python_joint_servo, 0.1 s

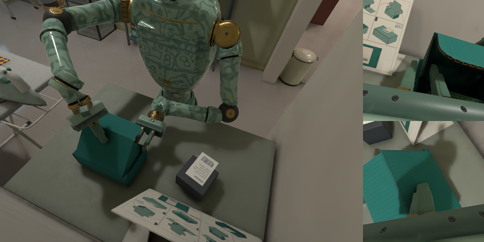R joints 112 19 -107 72 131 -58 -13, 637 -14 950, 19 49 -85, 95 -30 5, 0. L joints 48 26 -73 109 -19 -91 114, 582 91 895, 100 5 -2, 5 -100 4, 26. Torso joints 249. Base. Camera 879 341 1532, -58 -19 -79, -39 92 6
right.servo_j([1.946, 0.335, -1.869, 1.262, 2.290, -1.019, -0.224])
right.gripper.move(0.000)
left.servo_j([0.839, 0.448, -1.275, 1.901, -0.325, -1.596, 1.990])
left.gripper.move(0.026)
torso.move(0.249)
base.move(0.000, 0.000, 0.000)

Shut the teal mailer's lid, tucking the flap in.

right.servo_j([1.940, 0.334, -1.871, 1.258, 2.288, -1.018, -0.227])
left.servo_j([0.780, 0.458, -1.259, 2.061, -0.217, -1.704, 1.891])
left.gripper.move(0.023)
torso.move(0.251)
